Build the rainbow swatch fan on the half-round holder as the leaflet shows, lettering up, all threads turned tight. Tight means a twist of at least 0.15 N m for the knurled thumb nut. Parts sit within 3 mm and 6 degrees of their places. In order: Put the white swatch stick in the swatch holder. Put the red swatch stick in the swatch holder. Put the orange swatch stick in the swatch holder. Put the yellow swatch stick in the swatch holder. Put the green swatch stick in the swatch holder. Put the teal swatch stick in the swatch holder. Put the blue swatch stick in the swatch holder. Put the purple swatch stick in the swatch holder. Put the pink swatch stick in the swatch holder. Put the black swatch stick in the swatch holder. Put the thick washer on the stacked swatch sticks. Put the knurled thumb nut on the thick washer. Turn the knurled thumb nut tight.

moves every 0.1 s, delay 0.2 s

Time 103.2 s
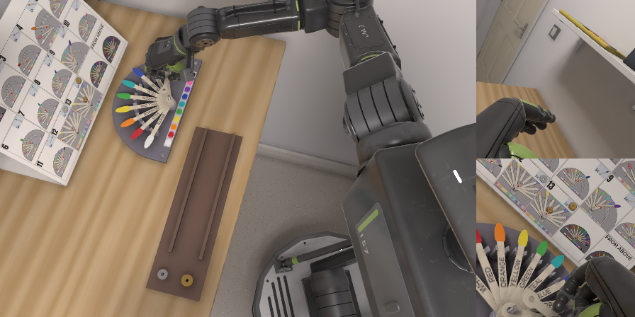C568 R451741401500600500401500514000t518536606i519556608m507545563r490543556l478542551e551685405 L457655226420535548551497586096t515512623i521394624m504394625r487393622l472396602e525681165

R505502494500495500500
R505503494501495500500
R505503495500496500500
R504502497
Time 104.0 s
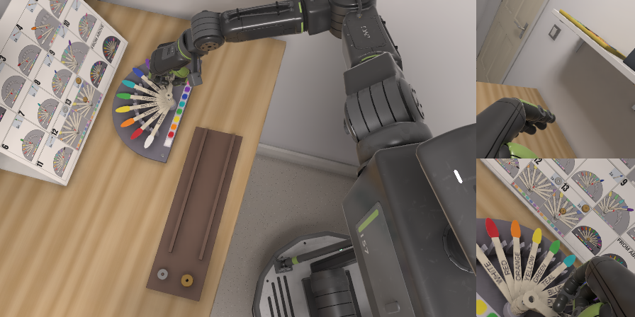C568 R453744399500600500400500506000t518536606i519556608m507545563r490543556l478542551e553686405 L457655226420535548551497586096t515512623i521394624m504394625r487393622l472396602e525681165

hold
Rt500508497i502492496
hold
R502500500
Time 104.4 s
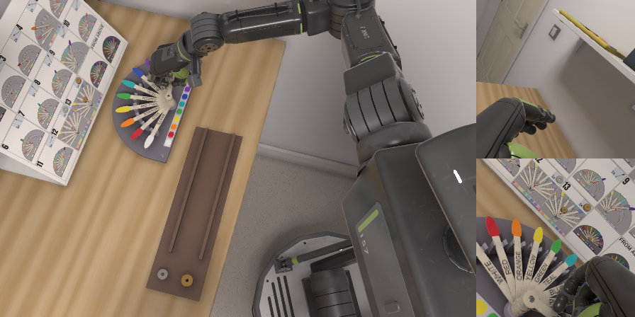C568 R453744399500600500400500506000t518536606i519556608m507545563r490543556l478542551e552686405 L457655226420535548551497586096t515512623i521394624m504394625r487393622l472396602e525681165

R501504499
R501508499
R501505499
hold
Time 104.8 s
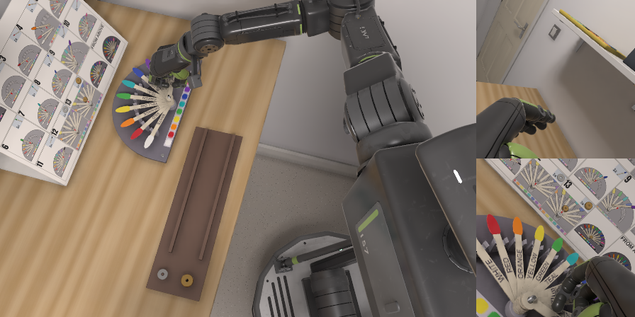C568 R453746399500600500400500506000t518536607i520556608m507545563r490543556l478542551e552686405 L457655226420535549551497586096t515512623i521394624m504394625r487393622l472396602e525681165

R502501499
hold
hold
hold
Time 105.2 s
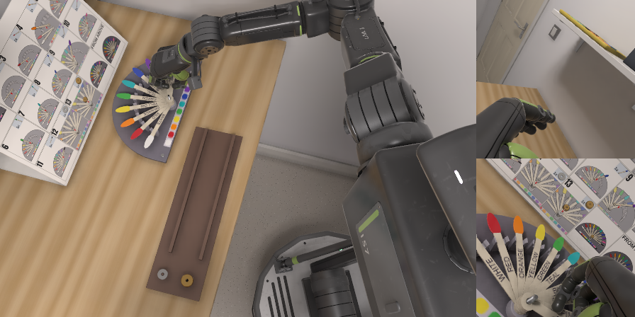C568 R453747399500600500400500507000t518536607i520556607m507545563r490543556l478542551e552687405 L457655226420535548551497586096t515512623i521394624m504394625r487393622l472396602e525681165

R502501500
hold
hold
Rt500504497i500497498
Rt500500499i500499500
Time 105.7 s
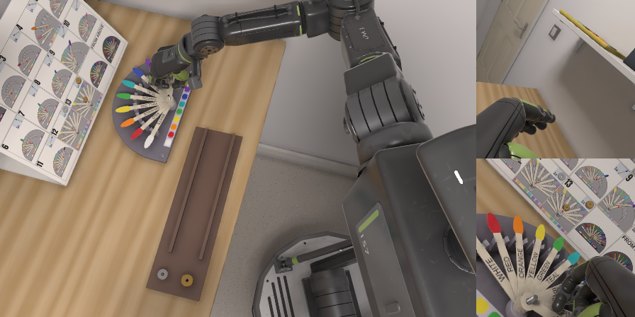C568 R452747399500600500400500507000t518535607i520556607m507545563r490543556l478542551e552687405 L457655226420535548551497586096t515512623i521394624m504394625r487393622l472396602e525681165

Rt500498500i500502500
Rt500496501i500504500
hold
R501500500t500498500
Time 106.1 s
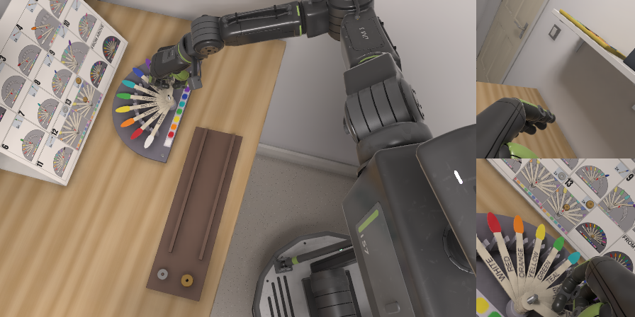C568 R453747399500600500400500506001t518534607i520556606m507545563r490543556l478542551e552687405 L457655226420535548551497586096t515512623i521394624m504394625r487393622l472396602e525681165

Ri500503502
hold
Ri500503503
hold
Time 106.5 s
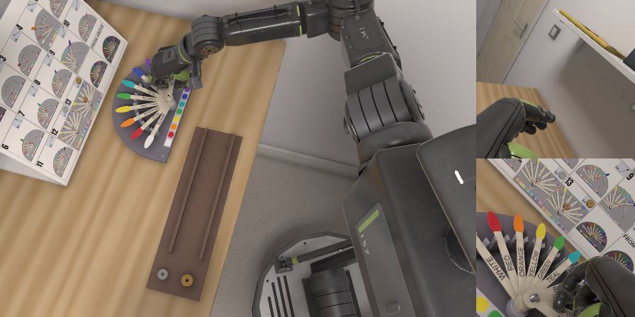C568 R453747399500600500400500506005t518532607i520558606m507545563r490543556l478542551e552687405 L457655226420535549551497586096t515512623i521394624m504394625r487393622l472396602e525681165

R501496499i499503503
R501489499
R501483499
R501482499i500500499m500499505r500498503l500499501
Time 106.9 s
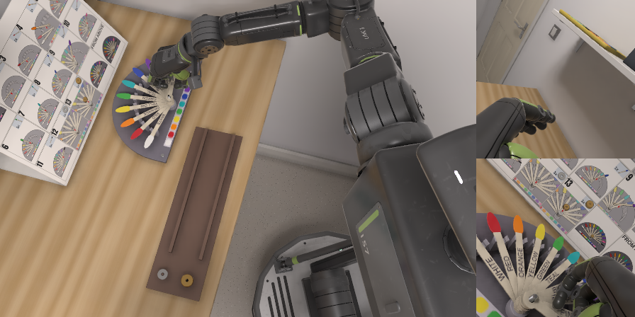C568 R453746399500600500400500506006t518532607i520561609m507545563r490543556l478542551e552687405 L457655226420535548551497586096t515512623i521394624m504394625r487393622l472396602e525681165

R501487499t499501500i499500499m500498507r500498506l501497503
R501493499m500498508r500498506l501497505
Rt500501499m500500506r500500503l501499505
Rm500501504r500500502l500500504
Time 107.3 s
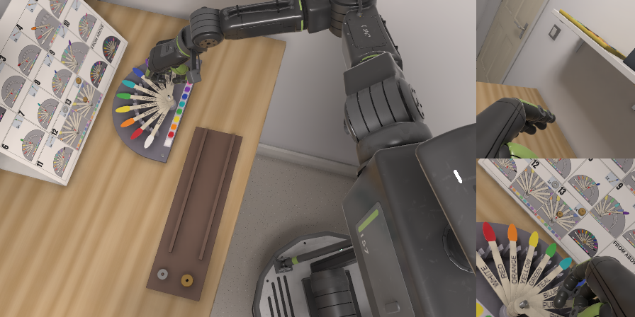C568 R453741399500600500400500506005t518532607i519561608m507543568r490541560l478540553e552685405 L457655226420535548551497586096t515512623i521394624m504394625r487393622l472396602e525681165

Rr500500502
R500498504500498500500t500499500i500501500m500500502l500500502
R497499512500496500500r500500502
R495501519500493500500t499497500i499503499r500500502
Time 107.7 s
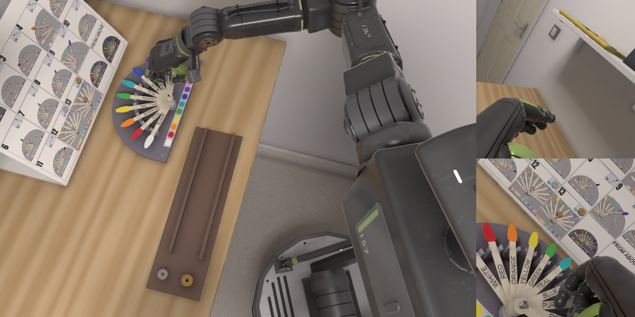C568 R453741399500600500400500506005t518533606i518561608m507544573r490540563l478539558e553685405 L457655226420535548551497586096t515512623i521394624m504394625r487393622l472396602e525681165

R494502524500491500500t500498500r500500502
R494502527500491501500t500496500i499503500
R494502527500491501500
R494501524500491500500t500497500i500502500
